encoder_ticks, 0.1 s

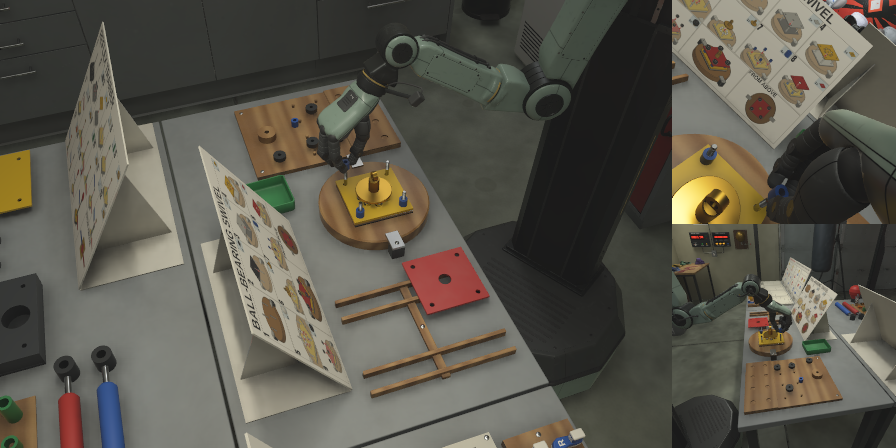R joints 42 8 112 13 -85 -19, 503 -301 103, 0 0 -100, 94 -35 0, 7, tips 19 42 149, 31 68 150, 8 67 149, -14 52 67. Torso joints 710. Base. Camera 1275 382 1071, -49 -45 -75, -67 75 -2
2531,2139,3322,2195,1079,1829,7,19,42,149,31,68,150,8,67,149,-14,52,67,710,0,0,2048

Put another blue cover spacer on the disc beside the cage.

2533,2134,3312,2199,1092,1825,0,20,52,146,30,62,148,8,62,148,-14,52,67,710,0,0,2048
